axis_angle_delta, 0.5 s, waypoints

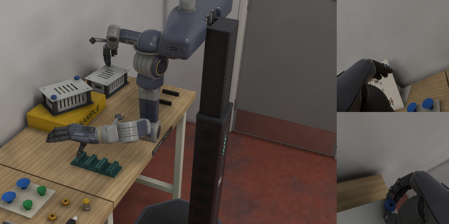R 570 -322 957, 0 0 -100, 63 -78 -1, 21, tips 15 30 124, 24 65 125, 6 66 125, -10 43 56, -22 42 51. L 262 519 1077, 61 21 -77, -72 -26 -64, 96, tips 15 12 123, 21 -106 124, 4 -106 125, -13 -107 122, -28 -104 102. Base. Camera -513 1530 2009, 31 -79 -54, -92 -39 4

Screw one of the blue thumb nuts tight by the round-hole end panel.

right position: -0.1 -0.2 0.0; rotation: 0.00 0.00 1.00 59.1; gripper: 2.0; thumb: 0.0 0.1 0.0; index: 0.0 -0.1 0.0; middle: 0.0 -0.1 0.0; ring: 0.0 0.0 0.0; little: 0.0 0.0 0.0
left position: 0.0 -0.1 0.0; rotation: 0.49 -0.85 0.19 0.1
base: 0.0 0.0 0.0
